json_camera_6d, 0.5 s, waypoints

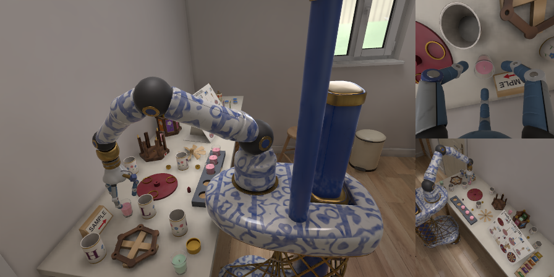R -331 230 885, 9 90 43, -82 31 -47, 69, tips 0 -42 147, 37 21 147, -37 21 147. Base. Camera 1491, -8 -89 -46
{"arm": {"position": [-0.331, 0.230, 0.885], "rotation": [0.559, 0.316, -0.766, -0.824, 0.311, -0.473], "gripper": 0.069, "thumb": [0.000, -0.042, 0.147], "index": [0.037, 0.021, 0.147], "middle": [-0.037, 0.021, 0.147]}, "base": [0.000, 0.000, 0.000]}

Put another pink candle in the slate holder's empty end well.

{"arm": {"position": [-0.331, 0.265, 0.905], "rotation": [0.553, 0.324, -0.768, -0.828, 0.314, -0.464], "gripper": 0.063, "thumb": [0.000, -0.040, 0.146], "index": [0.035, 0.020, 0.146], "middle": [-0.035, 0.020, 0.146]}, "base": [0.000, 0.000, 0.000]}
